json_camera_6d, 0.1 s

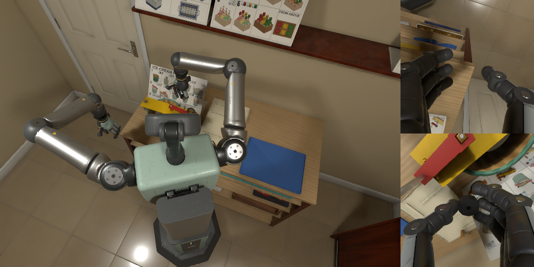R -109 -226 1337, -4 52 85, -58 -71 41, 24, tips 0 -20 145, 23 16 145, 0 22 147, -23 16 146. L -539 -4 1346, -3 52 85, -98 -17 7, 40, tips 0 30 145, 23 -28 147, 0 -28 146, -23 -28 147. Base. Camera 1327, 3 -53 -85
{"right": {"position": [-0.109, -0.226, 1.337], "rotation": [-0.817, 0.475, -0.326, -0.575, -0.709, 0.408], "gripper": 0.024, "thumb": [0.000, -0.020, 0.145], "index": [0.023, 0.016, 0.145], "middle": [0.000, 0.022, 0.147], "ring": [-0.023, 0.016, 0.146]}, "left": {"position": [-0.539, -0.004, 1.346], "rotation": [-0.182, 0.835, -0.519, -0.983, -0.169, 0.072], "gripper": 0.040, "thumb": [0.000, 0.030, 0.145], "index": [0.023, -0.028, 0.147], "middle": [0.000, -0.028, 0.146], "ring": [-0.023, -0.028, 0.147]}, "base": [0.000, 0.000, 0.000]}

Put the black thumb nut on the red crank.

{"right": {"position": [-0.148, -0.212, 1.315], "rotation": [-0.785, 0.514, -0.347, -0.619, -0.686, 0.383], "gripper": 0.009, "thumb": [0.000, -0.015, 0.143], "index": [0.023, 0.016, 0.146], "middle": [0.000, 0.014, 0.145], "ring": [-0.023, 0.016, 0.146]}, "left": {"position": [-0.539, -0.004, 1.346], "rotation": [-0.182, 0.835, -0.520, -0.983, -0.169, 0.072], "gripper": 0.040, "thumb": [0.000, 0.030, 0.145], "index": [0.023, -0.028, 0.147], "middle": [0.000, -0.028, 0.147], "ring": [-0.023, -0.029, 0.147]}, "base": [0.000, 0.000, 0.000]}
